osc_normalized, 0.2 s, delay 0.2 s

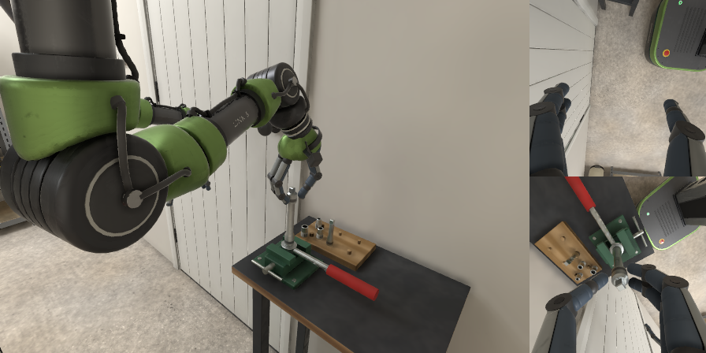R 437 -198 193, 1 9 -100, -86 52 3, 26, tips 0 -22 145, 12 21 147, -12 22 146. L 477 221 44, 0 0 -100, -100 0 0, 126, tips 0 75 145, 12 -74 147, -12 -74 147. Base. Camera -61 -494 485, 73 55 -40, 61 -79 1

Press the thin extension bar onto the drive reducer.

[0.090, -0.041, 0.085, -0.024, 0.014, 0.084, 0.60, 0.000, 0.000, 0.000, 0.000, 0.000, 0.000, 0.000, 0.000, 0.000, 0.000, 0.000, 0.000, 0.000, 0.000, 0.000, -1.00, 0.000, 0.000, 0.000, 0.000, 0.000, 0.000, 0.000, 0.000, 0.000, 0.000, 0.000, 0.000]
